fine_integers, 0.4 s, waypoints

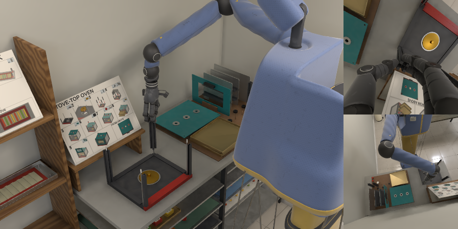R 783 -4 245, -2 5 -100, -41 91 5, 10, tips 0 -17 175, 15 12 177, -15 20 177. Base. Camera -582 1253 1440, 59 -60 -54, -72 -69 -2
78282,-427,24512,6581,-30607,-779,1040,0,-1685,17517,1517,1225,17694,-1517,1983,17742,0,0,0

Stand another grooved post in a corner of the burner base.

78256,-455,20316,6607,-30721,-753,0,0,851,16291,1517,232,17356,-1517,-1086,16157,-3,1,-2
